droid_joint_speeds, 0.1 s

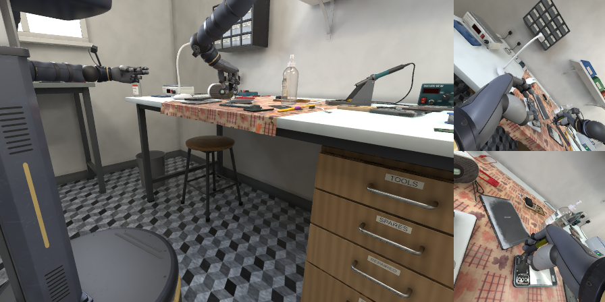R joints 74 30 -107 96 27 -83 114, 583 -164 817, 14 -8 -99, 85 -50 17, 1, tips 15 38 123, 25 56 126, 5 51 123, -10 43 56, -22 42 51. L joints -17 27 7 103 120 -36 -3, 469 230 905, 29 -96 0, -96 -29 0, 35, tips 15 -22 124, 24 -72 125, 6 -72 125, -10 -40 66, -22 -39 59. Torso joints 703. Base. Camera -283 -670 856, 82 49 -29, 52 -86 0

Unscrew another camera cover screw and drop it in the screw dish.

[0.05, 0.28, -0.12, 0.20, -0.27, 0.63, -0.41, 1.00, 0.000, 0.000, 0.000, 0.000, 0.000, 0.000, 0.000, 0.000, 0.000, 0.000, 0.000, 0.000, 0.000, 0.000, 0.000, 0.00, 0.00, 0.00, -0.01, 0.00, 0.00, 0.00, 0.64, 0.000, 0.000, 0.000, 0.000, 0.000, 0.000, 0.000, 0.000, 0.000, 0.000, 0.000, 0.000, 0.000, 0.000, 0.000, 0.000, 0.000, 0.000, 0.00]
